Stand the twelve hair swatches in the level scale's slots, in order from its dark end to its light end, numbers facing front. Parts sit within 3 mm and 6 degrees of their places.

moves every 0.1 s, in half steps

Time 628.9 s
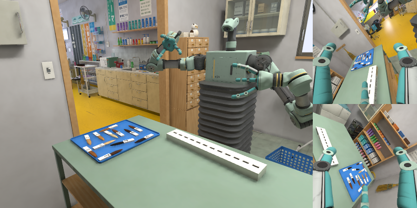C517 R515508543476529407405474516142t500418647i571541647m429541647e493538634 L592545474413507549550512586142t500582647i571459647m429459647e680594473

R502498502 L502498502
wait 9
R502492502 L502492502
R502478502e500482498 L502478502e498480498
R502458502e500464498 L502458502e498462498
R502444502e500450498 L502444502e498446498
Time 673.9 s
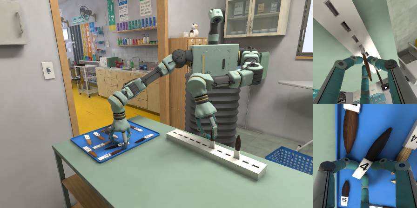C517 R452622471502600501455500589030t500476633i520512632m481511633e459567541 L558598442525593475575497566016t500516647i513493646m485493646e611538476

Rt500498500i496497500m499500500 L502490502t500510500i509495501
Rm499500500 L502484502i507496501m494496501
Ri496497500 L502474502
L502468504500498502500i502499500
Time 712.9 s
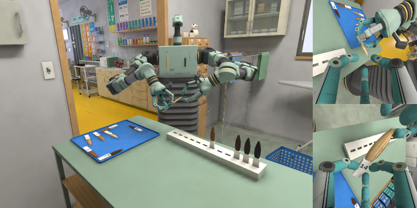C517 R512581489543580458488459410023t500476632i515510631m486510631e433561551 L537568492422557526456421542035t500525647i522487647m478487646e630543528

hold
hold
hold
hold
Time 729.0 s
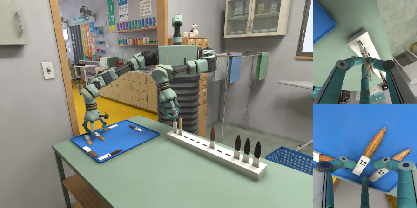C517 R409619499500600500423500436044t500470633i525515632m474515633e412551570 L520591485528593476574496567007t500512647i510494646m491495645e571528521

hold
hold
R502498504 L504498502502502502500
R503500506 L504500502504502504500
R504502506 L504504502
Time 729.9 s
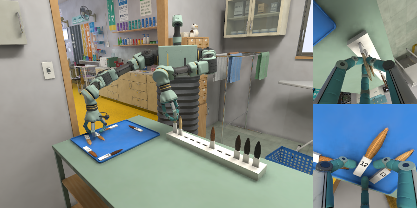C517 R409620500500600500423500436044t500470633i525515632m474515633e412552571 L520593485526594477574495567007t500512647i510495646m490495645e572530521

R502502502500500502500 L502510504t500490495i496507496m503505498
R502502502 L502512504
R502502502502500502500 L502512502
R502502502 L502512502
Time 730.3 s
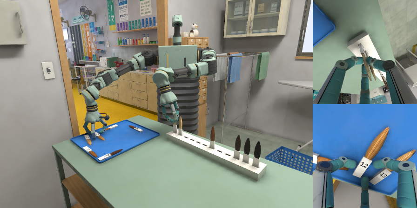C517 R409621500499600500423500436044t500470633i525515632m474515633e412552570 L520596485526594477574496567007t500512647i510494646m490495645e572532521

R504502502 L502510504
R504502502 L502508504
hold
R502498504
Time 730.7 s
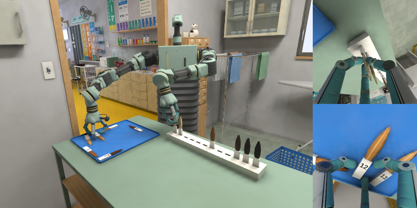C517 R409622500499600501423500436043t500470633i525515632m474515633e413553570 L520598485526594477574495567007t500512647i510494646m490495645e571533521

hold
Ri501500500
hold
Rt500506500i496498500m504497500 L502498502500502500500t500494497i498504498m502503499
R502498502 Lt500499500i500501500m500501500
R502500502t500505500m504498500 Lt500501500i501499500m499499500
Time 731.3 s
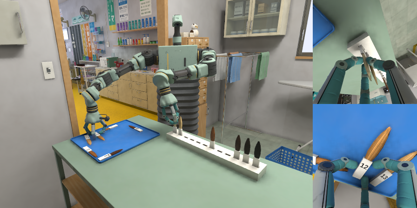C517 R409622500499600501423500436037t500474633i523513632m476513633e412553570 L520598485526594477575495566008t500512647i510494646m490494646e571533521

Rt500503500i496498500m504498500 Lt500503500i502499500m497499500
Rt500503500i496498500m504498500 L502496504t500504500i504498500m496498500
Rt500498500m504498500 Lt500508499i507497500m493497500
Ri496497500m499500500 L502490502t500510500i509495501m491495501
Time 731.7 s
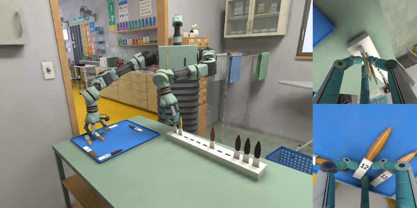C517 R409622500499600501423500436031t500476633i520512632m480512633e413553570 L520598485526594477575495566017t500517647i514492646m486492646e571533521

L502482502m493495501
Ri496497500m498501500 L502470502498498502500t500504500
Rt500502500i500499500m502499500 L504460504498496504500m498498500
R502496504t500504499i498499499m506497498 L506448505499490508500i501499500
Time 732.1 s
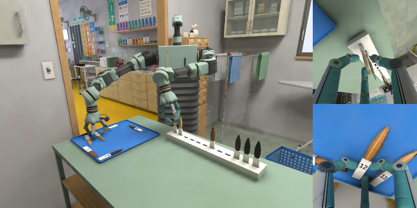C517 R409622500499600501423500436030t500474632i517510632m479512632e413553570 L520594485525594477574496567033t500525647i521488647m479488647e572530521

R502492504t500506498i496497497m508495496 L508440505499482514500
R506480501i495497496 L510436505500470524500
R512458499500498500500t500506497i494495496m505496497 L515438507499458534500
R530438495496494496500t500507497i495495497m503496499 L519440508502446542500e567478488
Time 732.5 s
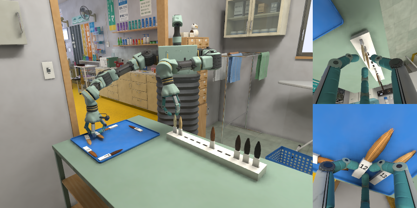C517 R410620500499600501424500436023t500476632i514511631m485510630e412552570 L521585486517596479563505577034t500525647i521488647m479487646e579523519

R557422491491486491500i497495498 L521444510504436548500
R589418486485476483500m501496499 L523450510510428551500
R617422482480468478500 L523456512515422553500
R635430480476462474500e502506498 L525462512523420554500
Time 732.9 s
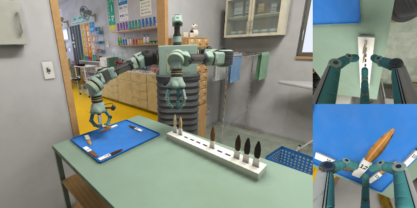C517 R423607497507600494432501427022t500476632i514510631m486510631e410548571 L524576487495599486524515596034t500525647i521488647m479487646e594520518

R643438480474460472500i498494498m500496499 L523466512529420554500
R647446479470460473500 L523470510535420551500
R649450479468460473500 L523472510538420549500
R649454479466460475500 L523474510542424547500
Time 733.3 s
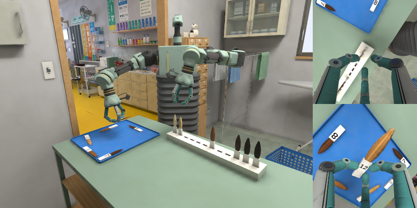C517 R448598493526595481451496413022t500476632i514510631m486510631e411550571 L527571489469595495474496596034t500525647i521488647m479487646e610522520

R651456481464460475500 L521480510546430542500
R651460481460462477500i499493498m499495500 L519482508545438538500
R653462479458462480500e544556474 L515488509545446532500
R649464479456464482500 L513488507540454527500
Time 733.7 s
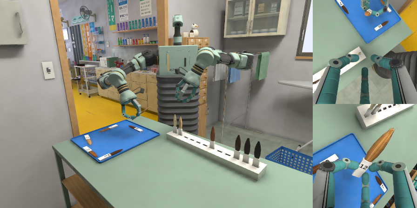C517 R474591489544584469471481406023t500476633i514510631m486510632e416557568 L529568491447585503444463574034t500525647i521488647m479487646e621527523

R649466479454466482500 L511492507538462523500
R639468482456470484500t500506497i496496496m504497496 L508494505532470519500
R623474485461476485500 L504498504527476516500
R595478488469482489500 L502498504521482512500
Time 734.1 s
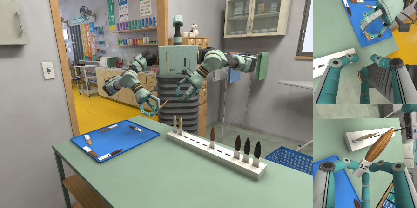C517 R499585485558570459485459410022t500476632i513510631m487510630e425566563 L530567491436577508437442552034t500525647i521488647m479487646e627530525

R566486492477488492500i497495497m501496498 L498500502513490507500
R540490497486492495500 L496500502506494503500
L496500502
hold
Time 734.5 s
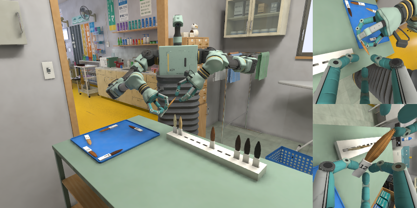C517 R508584483563563455489450414021t500476632i513510630m488510630e430571562 L530567491433574509437437545034t500525647i521488647m479487646e627532525

hold
hold
L490494505503494492500t500497500i497502500m503502500
Ri498495498m500496500 L476494504504490482500t500495500i495503500m504503500
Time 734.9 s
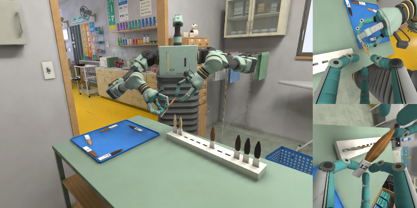C517 R508583483563563455489450414021t500476632i513510630m488510630e430571562 L529567491435575509434438543031t500523647i520488647m480488647e627531525

L460504499506486477500t500495500
L449520494504488482500t500495500i495503500m504502500
L447536489503492488500t500495500i495503500m504502500
L453540488t500495500i495503500m504502500
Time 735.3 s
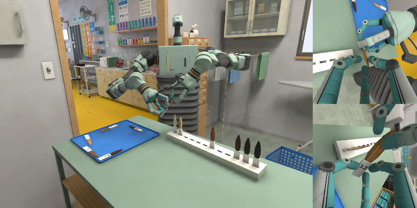C517 R508584483563563455489450414021t500476633i513510631m488510630e430571562 L520571490443582507426445537018t500517647i514492647m484491647e617527521

L469530491t500495500i495503500m504502500
L486514495t500495500i495503500m504503500
Lt500495500i495503500m504503500
Lt500500499i499501500m505503500
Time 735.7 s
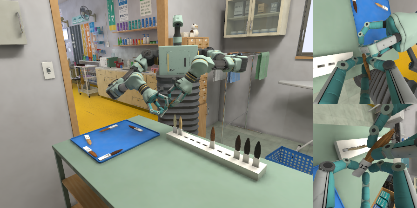C517 R508584483563563455489450414021t500476633i513510631m488510630e430571562 L517574488443582507425445537009t500513647i510493648m489494647e612529520

L502498504t500501499m505502500
Lt500496498i495504497m503501498
Lt500491497i491506495m505503496
Rt500505497i498496498m499497499 Lt500489496i489507494m507505495
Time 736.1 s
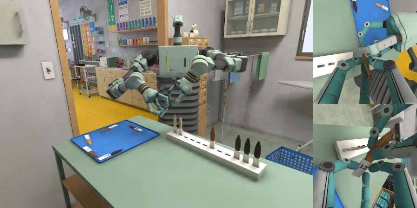C517 R508584483563563455489450414021t500476633i513510631m488510631e430571562 L517574488443582507425445537006t500512647i508494647m491494646e612529520

Rt500502499i500498499m500499500
Rt500499500i501500500m499500500 Li491508494
Rt500498500i502501500m498501500 Li492508495m506506496
Rt500497500i503502500m497502500 Li493509495m506507496
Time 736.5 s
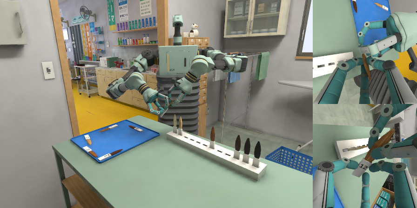C517 R508584483563563455489450414024t500474633i514511631m487510630e430571562 L517574489443582507425445537005t500512647i507494646m492494646e612529520

R497492506t500496500i504502500m496503500 L504496504
R489488511500500502500t500493500i510504501m490505501e496498502 L506494503498502500500
R470484523499498506500t500495500i509503501m490504502 L512488501492510497500
R451486532499494512500t500499500i507502501 L520484496481520492500
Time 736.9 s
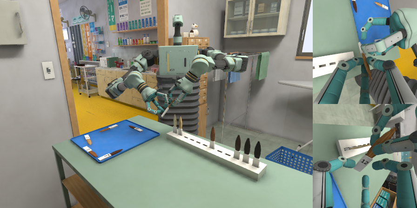C517 R505582485562564455490450414042t500468633i523515632m477515632e428570563 L519574488444583507426447541005t500512647i507494647m492495646e612528520

R428496544500488522500t500502500i504501501m495501501 L525484488468538483500
R408506552501484530500 L528488479458554474500m505507496
R391520562501478538500 L529492469449572466500
R379530567502474544500 L533496463444584459500
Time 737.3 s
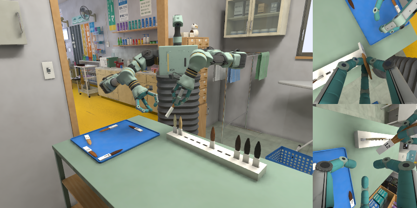C517 R488584494554575461508449414044t500470633i526515633m474515632e418563569 L524572484459591501439472574005t500512647i507494646m492495646e610524519

R373540569504470548500e444456553 L535500459448592454500e443486493
R371544569506468548500e452460552 L534504457452596450500i494509495m504506496
R373548569508466547500e460466550 L532508457461598447500
R373550567510466547500 L532512457467600445500
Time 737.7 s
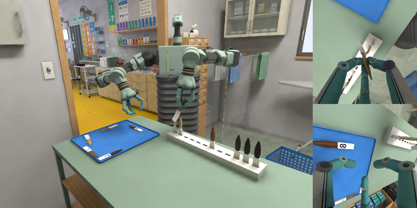C517 R465593506537589472538458417044t500470633i526515633m474515632e408555580 L530574476485598491488508599005t500512647i507494646m492495645e600521518

R375556565512466545500 L532516457475602442500
R379560565514466543500 L532522457481602439500
R391562560513466539500 L531532459489598439500
R404560552513470533500 L527542462495590440500
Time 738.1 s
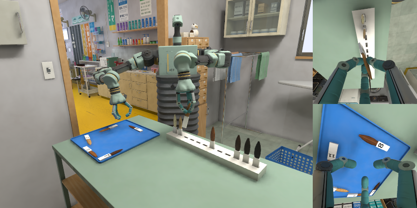C517 R444604517518597485562477425044t500470633i526515633m474515632e403550588 L536578468513597481550510586005t500512647i507494646m492495645e589522518

R425562541512476525500 L522556470500572450500i495510495m503506497
R446560529510482519500 L516564479503552464500
R469550519 L513560489502530478500
R487536511 L508544495
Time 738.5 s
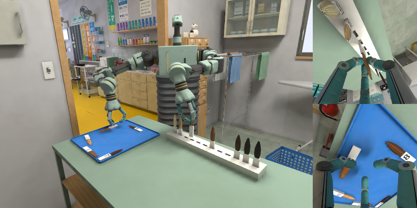C517 R434614522510599492571487431044t500470633i526515633m474515632e402551592 L538589464527593477574496568005t500512647i507495646m491495645e580529519

R499518506 L504524502
hold
hold
hold
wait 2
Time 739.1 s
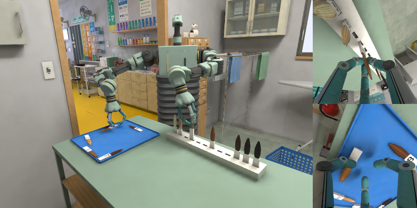C517 R434616522509599491571487431044t500470633i526515633m474515632e402552592 L539591463527593476574496567005t500512647i507495646m491495645e580532520

R502496500
hold
Lt500490495i495509496m502507498
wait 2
R502498502500500502500 L502496504502502500500
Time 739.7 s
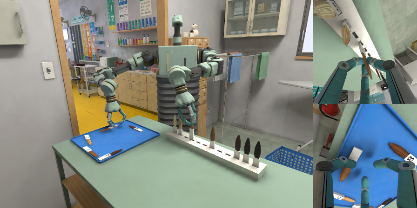C517 R434616522509599491571487431044t500470633i526515633m474515632e402552592 L539591463527593476574496567005t500512647i507495647m491495646e580532520

R502500500 L504496504504504500500
R502502500 L504500504506504497500
R500502498 L504504502
R500504500 L502508504
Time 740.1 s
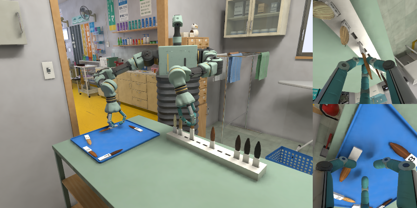C517 R434617521508599492571488431044t500470633i526515633m474515632e402553592 L539592463528594478575493566005t500512647i507495647m491495646e579532520

R500504500 L502510504
R502504502 L502510504
R502502502 L502512504
R502502502 L502512504
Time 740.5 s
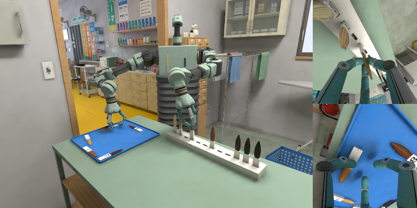C517 R434618521508599492571488431044t500470633i526515633m474515632e403553592 L539594463528594478575493566005t500512647i507495647m491495646e578533520

R502504502 L502512504
R502504502 L502510504
R502504502 L502510504
R502502502 L502510504
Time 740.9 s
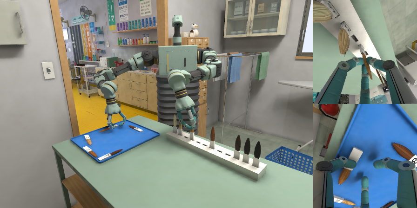C517 R434619521508599492571488431044t500470633i526515633m474515632e403554592 L539596463528594478575493566005t500512647i507495647m491495646e578535520

hold
hold
hold
R506500497 L502498504t500492496i496506497m502504498
R511502493 Lt500497499i499502499m501502499
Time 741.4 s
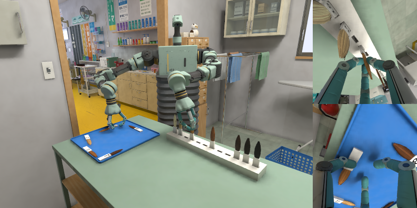C517 R434619521508599492571488431044t500470633i526515633m474515632e403554591 L539598463528594478575493566005t500512647i507495647m491495646e578535520

R519502486 Lt500501500i501500500m499500500
R525502482 Lt500502500i502499500m498499500
R524502480 Lt500503500i503499500m497499500
R521500484t500499501 L504496502t500504500i504498500m496498500
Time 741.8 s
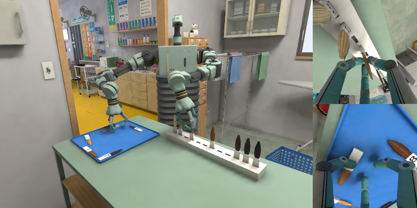C517 R437620518508599492571488431043t500471632i526515633m474515632e405556588 L539598464528594478575493566010t500515647i509493647m489494646e578536520

R513492493500500502500 L504484504t500511499i513494500m489494500
R502486504502500502500 L504466506500498502500t500509499
R487486517507500507500t500499501 L507436511503486508500
R474490528513500513500 L512412519507472513500m496497501
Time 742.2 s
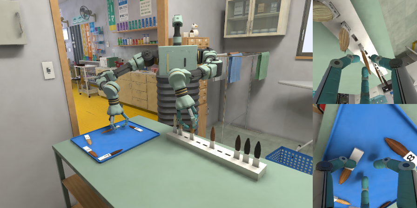C517 R437619518507600493571491431044t500470633i526515633m474515632e405556587 L539593464527594479574494567032t500525646i520488647m480489646e579533520

R476498528513500513500 L519402531516448523500
R484504521509500511500 L526404542523428530500
R493504511504500506500 L528422546527420530500
R498504504t500500499 L526438544526424526500
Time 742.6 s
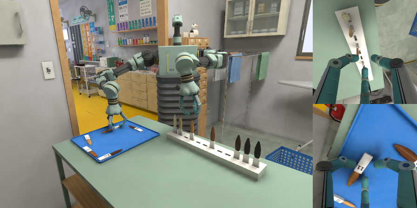C517 R434619522500600499572500430044t500469633i526515633m474515632e405554586 L542578470516599498546495589034t500525646i521487647m478487647e586522518

L519460534523442516500
L514474523517460511500
L507488513510478505500
hold
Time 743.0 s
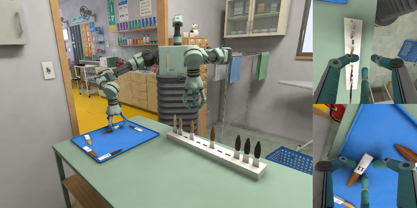C517 R433620521500600500572500430044t500470632i526515633m474515632e405555586 L544573475507599512520487597034t500525646i521487647m478487647e590518518

L503496506
hold
hold
hold
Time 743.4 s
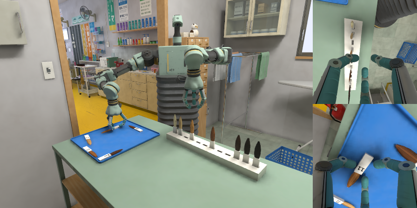C517 R433620522500600500572500430044t500470632i526515633m474515632e405555586 L544573475506599513519486597034t500525646i521487647m478487647e590518518

hold
hold
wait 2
R502498502500502500500
hold
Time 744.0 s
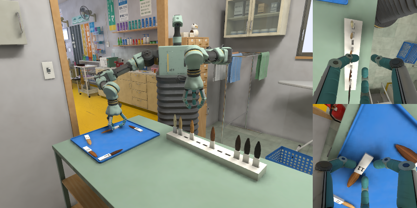C517 R433620521500600500572500430044t500470632i526515633m474515632e405555586 L544573475506599513519486597034t500525646i521487647m478487647e590518518

R502502502
R502506502502502498500
R502510502
R502510502502500498500
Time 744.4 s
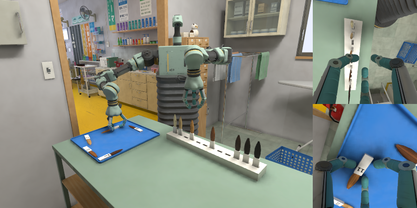C517 R434621521501600501571500429044t500470632i526515633m474515632e405555586 L544573475506599513519486597034t500525646i521487647m478487647e590518518

hold
R500500504502500500500
hold
hold
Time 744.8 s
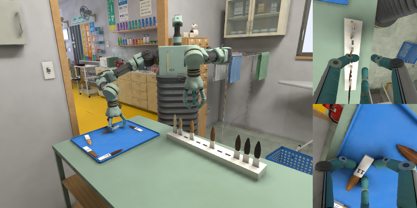C517 R433622522501600502571500430044t500470632i526515633m474515632e406556586 L544573475506599513519486597034t500525646i521487647m478487647e590518518

R502498502
Rt500502500i497498500m503498500
R502500502t500503500i496497500m504498500
Ri496497500m504498500
R502500502t500505501i496497500m504498501 L502494504500498502500
